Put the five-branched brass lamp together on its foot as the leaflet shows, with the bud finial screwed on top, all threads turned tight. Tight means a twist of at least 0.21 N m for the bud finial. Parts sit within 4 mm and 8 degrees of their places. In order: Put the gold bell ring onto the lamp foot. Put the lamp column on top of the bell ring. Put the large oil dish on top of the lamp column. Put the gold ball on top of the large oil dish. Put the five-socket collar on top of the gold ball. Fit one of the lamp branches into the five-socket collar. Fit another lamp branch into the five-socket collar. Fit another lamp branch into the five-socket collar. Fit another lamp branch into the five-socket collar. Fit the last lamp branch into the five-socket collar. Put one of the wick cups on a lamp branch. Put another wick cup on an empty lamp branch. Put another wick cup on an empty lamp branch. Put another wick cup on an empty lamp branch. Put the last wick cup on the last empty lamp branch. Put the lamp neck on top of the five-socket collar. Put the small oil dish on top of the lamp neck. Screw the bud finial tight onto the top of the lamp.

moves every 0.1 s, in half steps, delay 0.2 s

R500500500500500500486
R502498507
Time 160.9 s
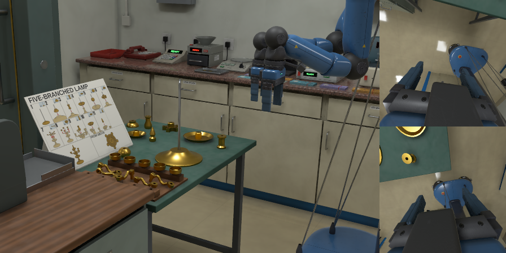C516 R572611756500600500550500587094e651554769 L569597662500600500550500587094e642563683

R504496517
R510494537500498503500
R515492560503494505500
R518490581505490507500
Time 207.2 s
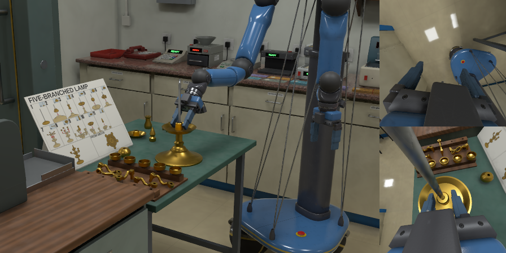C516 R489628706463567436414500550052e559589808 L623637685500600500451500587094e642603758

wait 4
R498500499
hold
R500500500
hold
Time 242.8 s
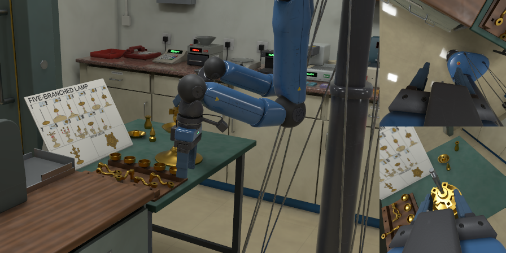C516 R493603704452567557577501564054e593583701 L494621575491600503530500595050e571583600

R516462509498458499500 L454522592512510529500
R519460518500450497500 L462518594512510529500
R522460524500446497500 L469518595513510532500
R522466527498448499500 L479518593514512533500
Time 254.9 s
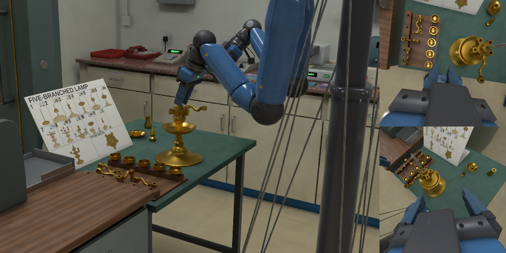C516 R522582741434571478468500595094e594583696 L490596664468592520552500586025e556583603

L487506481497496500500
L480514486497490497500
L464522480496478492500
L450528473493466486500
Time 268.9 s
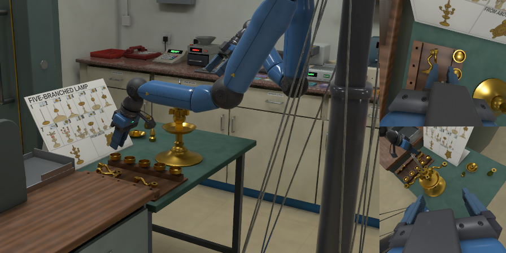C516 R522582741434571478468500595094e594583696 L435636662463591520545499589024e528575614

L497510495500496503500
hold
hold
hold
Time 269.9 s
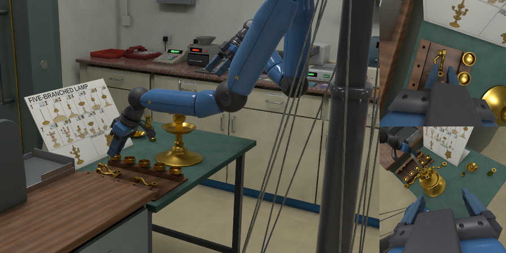C516 R522582741434571478468500595094e594583696 L434640660459589519542500591024e529576613

L486528507499500502500
L482534509
L481540510
L482538509
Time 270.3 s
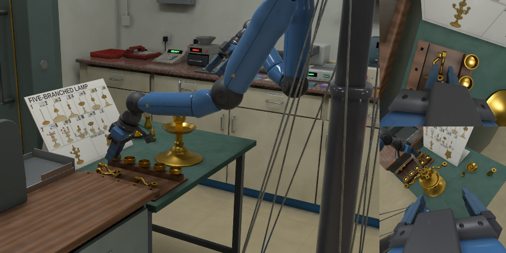C516 R522582741434571478468500595094e594583696 L431646661458589519542500591024e525573616

L485530508
L490520505
L495512503
L499506502
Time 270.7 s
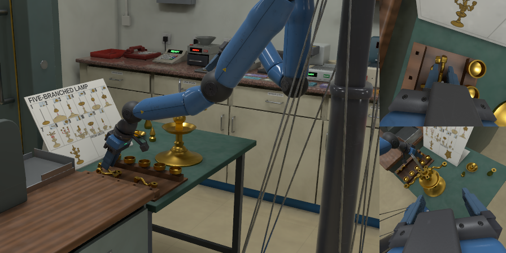C516 R522582741434571478468500595094e594583696 L427653663458589519542500591024e518569619

hold
hold
L500500500500500500476
hold
hold
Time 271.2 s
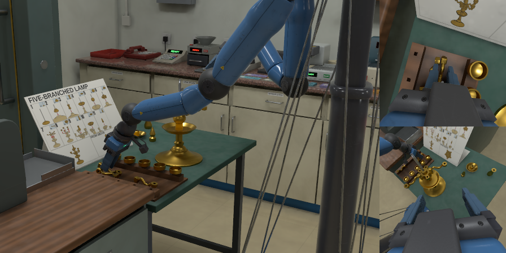C516 R522582741434571478468500595094e594583696 L427654663458589519542500591024e517568620

hold
hold
hold
hold
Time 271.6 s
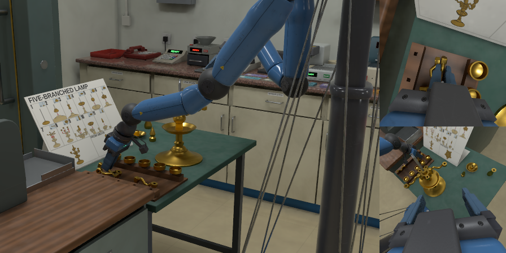C516 R522582741434571478468500595094e594583696 L427654663458589519542500591009e517568620

hold
L500498500
L500492497
L500484497502500501500
L498472499
L500462500
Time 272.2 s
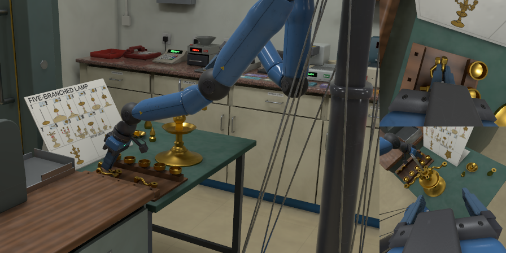C516 R522582741434571478468500595094e594583696 L427652663458589519542500591009e518569619

L500448500
L501442498
L500438500
L500440500
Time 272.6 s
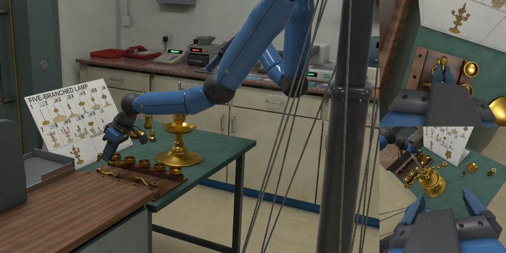C516 R522582741434571478468500595094e594583696 L427641663458588519542500591009e522572617

L500454500
L500470500
L500486500
hold
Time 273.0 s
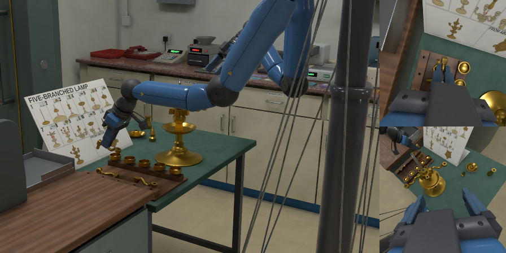C516 R522582741434571478468500595094e594583696 L427631663458589519542500591009e523572616

hold
B500500499
B499505492
B498515480
B497526465
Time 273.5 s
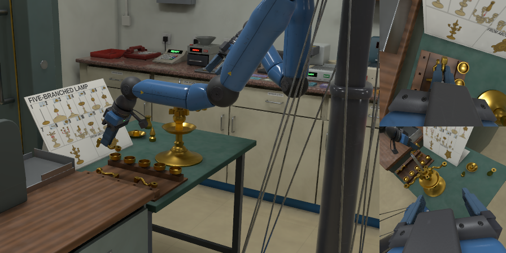C516 R523582741433571478469500595094e594583695 L427631664458589520543500591009e523572616

L500498494 B497535453
R499496492502500501500 B496543443
R500496494 B496549435
B496552429
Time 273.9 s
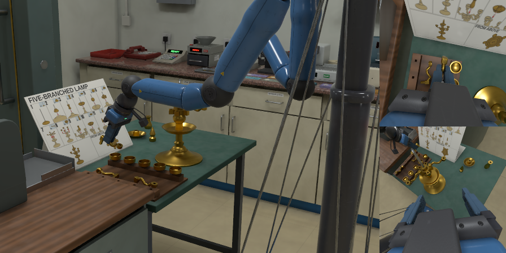C516 R534582736431571487482500598094e599583680 L429631673461589525554500584009e517572612

B497553427
B497551429
B497548434
B496542442
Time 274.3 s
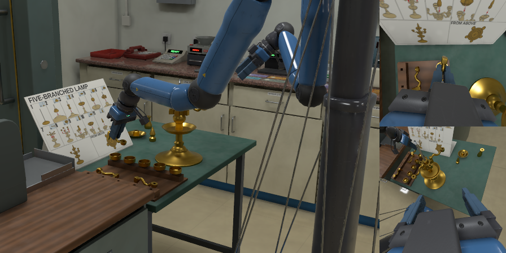C516 R550582725430571503504500600094e601583657 L433631686467588533571500570009e507572608

B497535452
B497526465
B498515478
hold
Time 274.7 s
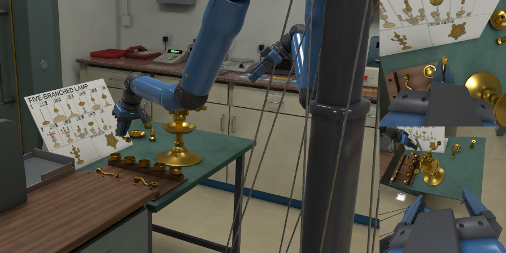C516 R558581715431571513519500598094e599583640 L438631693473588538581500559009e499572606

hold
hold
hold
hold
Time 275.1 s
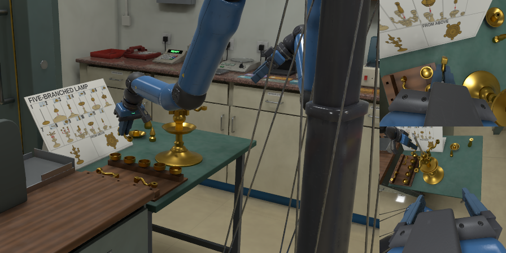C516 R560582715431571514520500598094e599583639 L439631695473589538582500558009e498572606

L506494500500498500500
L513486506500494500500
L525470516498490499500
L535452524497484497500
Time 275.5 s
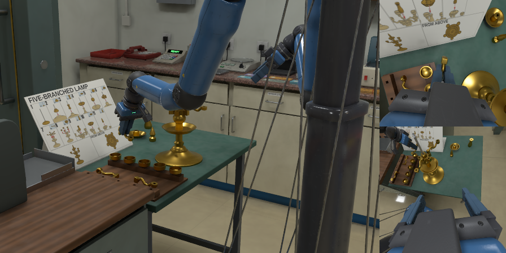C516 R560582714431571514520500598094e599583639 L440630695472589537580500559009e499573606

L541430532495478496500
L544416538494472495500
L544410540495468493500
L544406540495466493500
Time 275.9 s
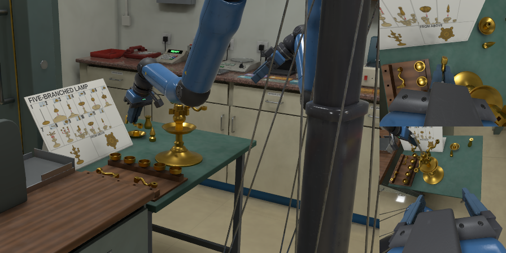C516 R560582715431571514520500598094e599583639 L449616702469590530570500572009e501570613

L546408539494462492500
L549410539494458492500
L554416538495454490500
L558422536496452489500
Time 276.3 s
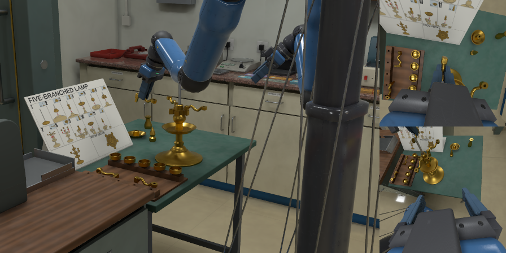C516 R560582715431571514520500598094e599583639 L458596711468593517546500589009e503560627

L563434530498448487500
L570450525497444485500
L571472518499444486500
L571490513502444486500
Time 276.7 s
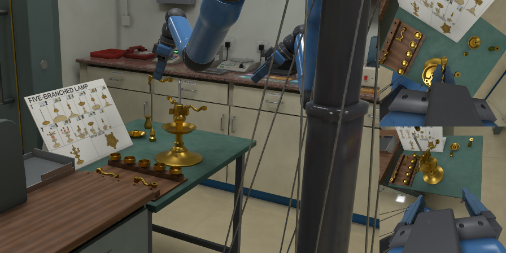C516 R560582715431571514520500598094e599583639 L473582718473596503508500600009e506547641

L573514504503444487500
L572534496503444487500
L570554489506446487500
L564566486506450487500
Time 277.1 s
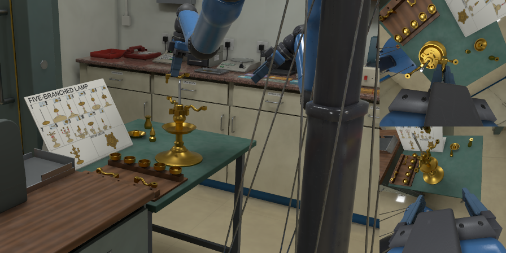C516 R560582715431571514520500598094e599583639 L488584719483598494466500594009e511542645

L549564486505458491500
L530552489505470494500
L518532494504482495500
L508516496501490498500
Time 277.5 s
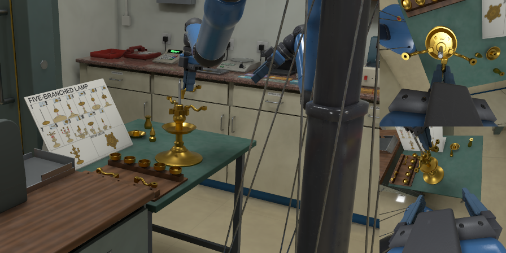C516 R560582715431571514520500598094e599583639 L499598716492599494438499579009e514549641

L504506498500494500500
L501502498
hold
hold
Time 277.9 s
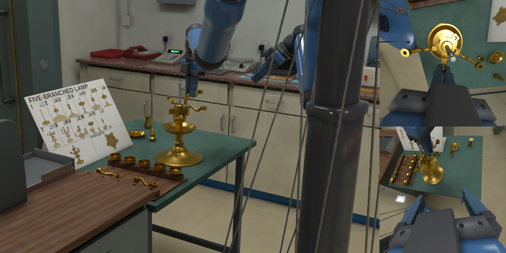C516 R560582715431571514520500598094e599583639 L500600716493600494434499575009e514549640

hold
L499500502
L500502503501502498500
L500502503
L500504503
L500504503503500500500
L502506501
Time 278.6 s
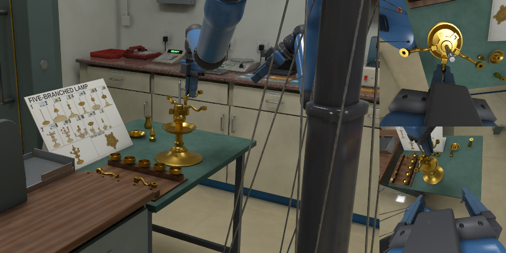C516 R560582715431571514520500598094e599583639 L500601717493600495435500576009e514549640

L500508500
L500508500
L500508500
L501508498
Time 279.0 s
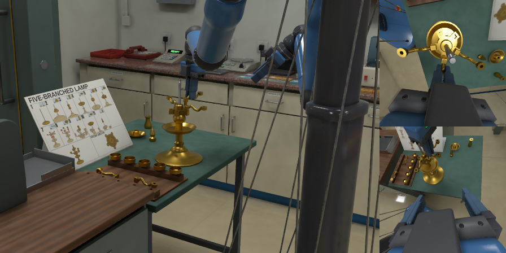C516 R560582715431571514520500598094e599583639 L500603717494600496435499576009e514550640

L501508498
L500508500
L500508500
L500508500
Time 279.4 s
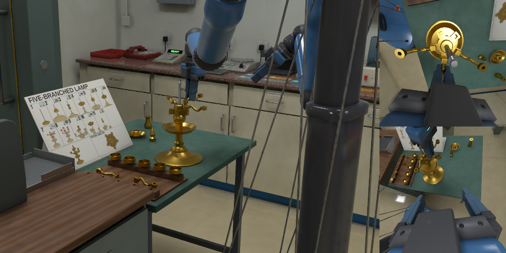C516 R560582715431571514520500598094e599583639 L501605717494600496435499576009e514550640

L500508500
L500508500
L500508500
L500506500
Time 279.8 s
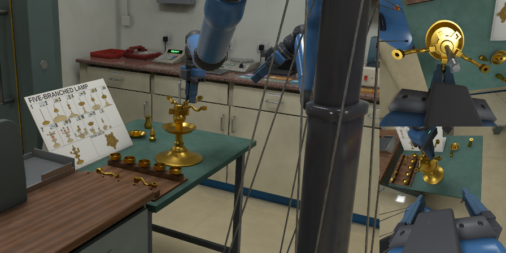C516 R560582715431571514520500598094e599583639 L501607717494600496435499576009e514550640

hold
hold
L500500500500500500515
hold
hold
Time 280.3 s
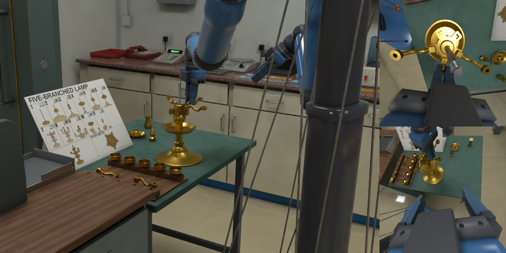C516 R560582715431571514520500598094e599583639 L501608717493600496435499576009e514550640

hold
hold
hold
hold
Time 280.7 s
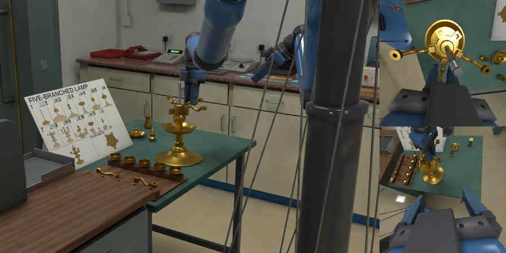C516 R560582715431571514520500598094e599583639 L500608717493600496435499576024e514550640

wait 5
L502492501
L503482500
L503470500
L502464501
L500464506500504500500
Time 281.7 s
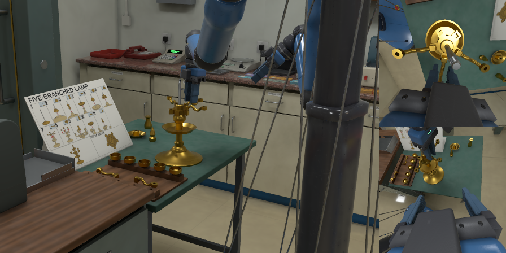C516 R560582715431571514520500598094e599583639 L501604717493600496435499576024e514550640

L495468509498508499508
L480472520498514499500
L464476530500520497500
L448480527500524497500
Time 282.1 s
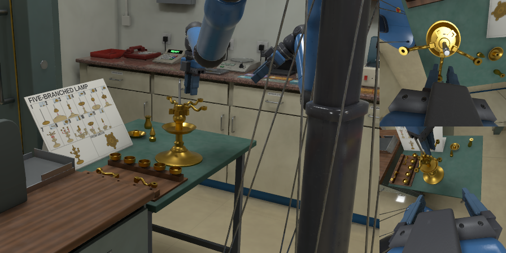C516 R560582715431571514520500598094e599583639 L499597720494600496440499580024e513546643

L435484518500528497500
L428494499500532497500
L425502481500532497500
L425514462501532498500
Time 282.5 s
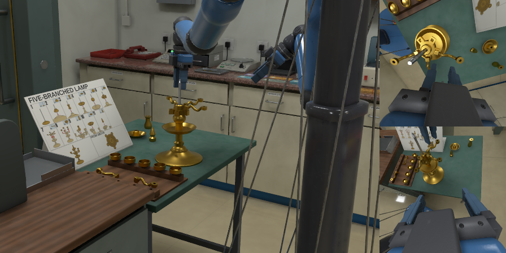C516 R560582715431571514520500598094e599583639 L486594723495600497458501591032e505538647

L424520451501532498500
L427528441500530500500
L432532435500528500500
L436538427498526499500
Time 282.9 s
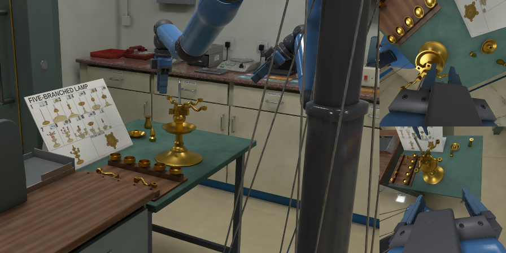C516 R560582715431571514520500598094e599583639 L469598713496600498481501598032e498547639

L439542427500524500500
L440544425500524500500
L443546425499524502500
L446548425499522502500
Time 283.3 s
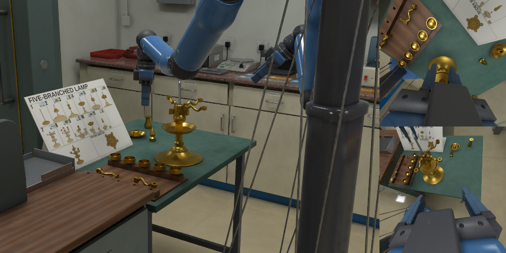C516 R560582715431571514520500598094e599583639 L456607697496600499500501600032e494558627

L448552425499522502500
L448552425500522500500
L451554425500522500500
L451558427499522502500
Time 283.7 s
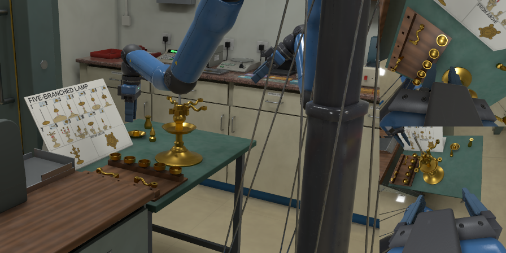C516 R560582715431571514520500598094e599583639 L444619680496600500518501598032e491565615

L453560429499520502500
L456560431500520503500
L460560439500520503500
L468550454499518502500
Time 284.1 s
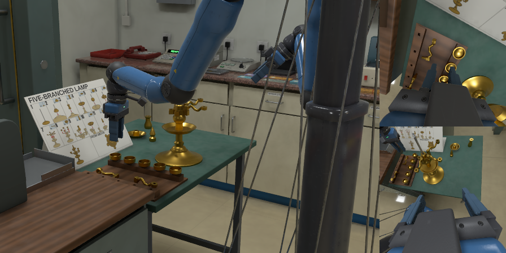C516 R560582715431571514520500598094e599583639 L433632665495600500533501594032e490570605

L479536469500514500500
L489522482500510500500
L494512492
L498504499500502503500
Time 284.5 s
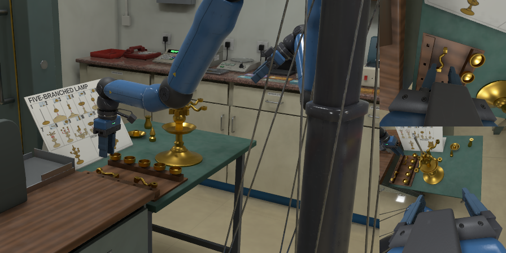C516 R560582715431571514520500598094e599583639 L428641657495600501544501590032e488571602

hold
L500500500500500500500
L499498502
hold
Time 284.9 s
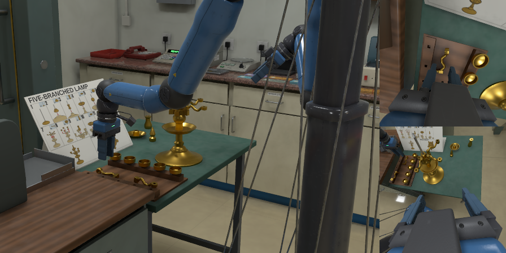C516 R560582715431571514520500598094e599583639 L428641657494600501544502590032e489571602

hold
L500504500
L500510500497500500500
L499522502494498500500
L499532502494498500500
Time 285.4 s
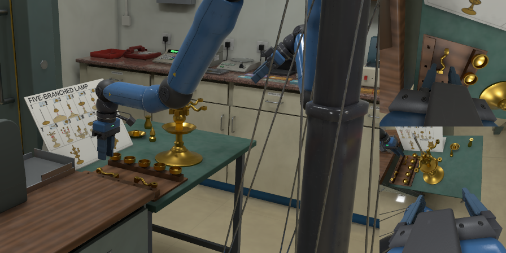C516 R560582715431571514520500598094e599583639 L428642657495600501544502590032e488570602

L497540500496500499500
L496544499
L497542497
L498536499
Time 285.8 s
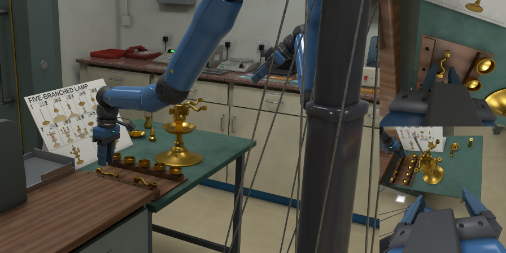C516 R560582715431571514520500598094e599583639 L427650657495600497544505590032e485567606

L498524499
L500514500
L500506500
hold
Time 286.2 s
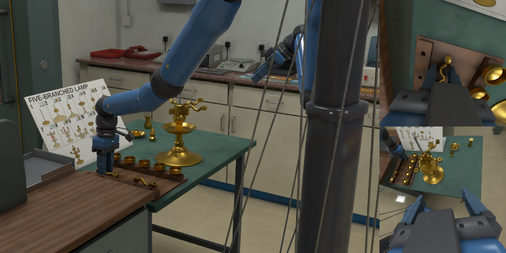C516 R560582715431571514520500598094e599583639 L427657657495600497544505590032e482564609

hold
L500500500500500500468
hold
hold
hold
